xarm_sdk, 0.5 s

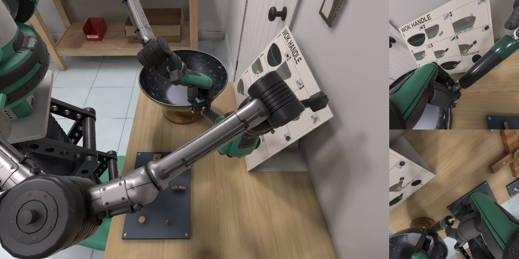R 513 -301 228, -4 85 -52, -11 -52 -85, 19, tips 15 23 124, 15 70 125, 6 44 75, -10 40 66, -21 39 60. L 499 -154 148, 4 -21 -98, -99 -11 -2, 0, tips 17 -38 123, 16 -54 125, 6 -45 62, -10 -44 55, -22 -42 50. Base. Camera 341 -603 646, 17 60 -78, 96 -29 -1
right.set_servo_cartesian([512.5, -301.1, 227.7, -121.5, 6.4, -1.4])
right.set_gripper_position(170)
right.move_thumb(15.4, 22.8, 124.1)
right.move_index(15.2, 70.1, 125.2)
right.move_middle(6.2, 43.8, 74.5)
right.move_ring(-9.7, 40.2, 66.3)
right.move_little(-21.0, 38.9, 59.6)
left.set_servo_cartesian([499.5, -154.5, 147.8, -179.1, -12.1, -83.8])
left.set_gripper_position(0)
left.move_thumb(16.6, -37.8, 123.0)
left.move_index(16.5, -53.7, 124.5)
left.move_middle(6.1, -45.3, 62.1)
left.move_ring(-10.1, -43.7, 55.3)
left.move_little(-21.9, -41.8, 50.5)
base.move(0.0, 0.0, 0.0)

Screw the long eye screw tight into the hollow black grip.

right.set_servo_cartesian([510.3, -302.6, 224.2, -121.4, -1.2, 3.6])
right.set_gripper_position(172)
right.move_thumb(15.3, 22.9, 124.1)
right.move_index(15.3, 70.5, 125.9)
right.move_middle(6.1, 43.9, 74.7)
right.move_ring(-9.7, 39.9, 65.6)
right.move_little(-20.7, 38.8, 59.7)
left.set_servo_cartesian([498.9, -154.1, 146.5, -179.6, -12.2, -83.8])
left.move_thumb(19.3, -68.2, 107.1)
left.move_index(23.0, -23.2, 107.0)
left.move_middle(6.5, -45.2, 62.6)
left.move_ring(-10.2, -43.8, 55.1)
left.move_little(-21.5, -41.8, 50.7)
